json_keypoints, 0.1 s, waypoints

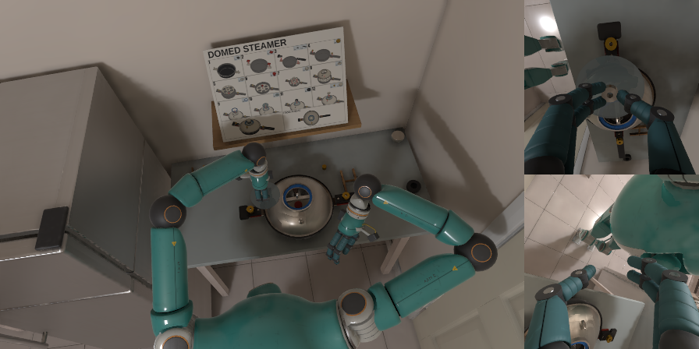R 236 -233 1100, -46 36 -81, -46 69 56, 44, tips 0 -31 145, 12 30 146, -12 30 147. L 503 -31 1062, 1 -1 -100, 99 -16 1, 14, tips 0 15 145, 12 -16 147, -12 -15 146. Base. Camera -121 -94 2178, 53 5 -85, -11 -99 -12
{"right": {"points": [290.3, -276.0, 1197.6, 250.3, -254.9, 1081.9, 221.0, -210.5, 1118.0], "thumb": [0.0, -31.4, 145.4], "index": [11.5, 30.0, 146.4], "middle": [-11.5, 30.0, 147.0]}, "left": {"points": [501.7, -29.1, 1182.3, 519.2, -33.3, 1062.5, 486.0, -28.0, 1062.2], "thumb": [0.0, 15.4, 145.4], "index": [11.5, -16.0, 146.5], "middle": [-11.5, -14.8, 146.0]}, "base": [0.0, 0.0, 0.000]}

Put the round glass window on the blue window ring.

{"right": {"points": [289.9, -276.2, 1198.3, 250.0, -255.1, 1082.5, 220.5, -210.3, 1118.9], "thumb": [0.0, -31.8, 146.1], "index": [11.5, 30.8, 146.7], "middle": [-11.5, 30.3, 147.0]}, "left": {"points": [509.8, -110.3, 1167.5, 520.5, -113.2, 1047.6, 500.5, -109.6, 1047.5], "thumb": [0.0, 1.4, 139.8], "index": [11.5, -3.1, 141.6], "middle": [-11.5, -4.9, 142.1]}, "base": [0.2, 0.0, 0.000]}
